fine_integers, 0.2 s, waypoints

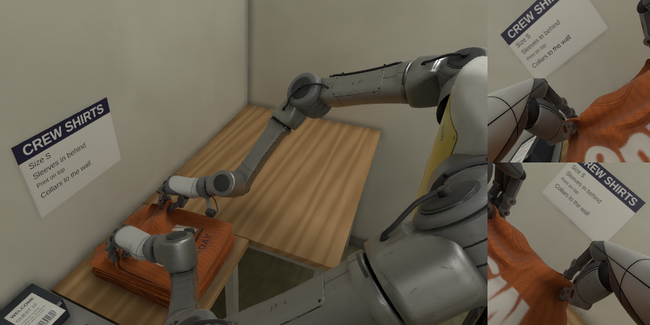R 787 -68 110, 54 3 -84, 81 26 53, 6, tips 16 37 135, 25 60 137, 1 59 137, -12 51 129. L 780 135 109, 54 2 -84, -84 -3 -54, 0, tips 17 -44 134, 26 -59 137, 3 -56 136, -11 -51 131. Base. Camera 190 588 854, 37 -74 -56, -90 -45 0
78728,-6798,10954,16121,21192,5012,616,1624,3711,13514,2482,6012,13675,100,5881,13719,-1151,5119,12911,77959,13546,10914,-19324,18543,-5431,0,1742,-4353,13375,2634,-5917,13712,264,-5643,13579,-1133,-5060,13064,0,0,0

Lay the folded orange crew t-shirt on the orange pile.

78613,-6779,10397,16277,21390,4817,0,2311,8328,11108,2011,3340,12335,551,4187,12816,-1126,5009,12849,77939,13550,10357,-19549,18716,-5285,0,2216,-8272,11134,1855,-2990,12287,505,-4243,12790,-1130,-5178,13124,-3,3,1
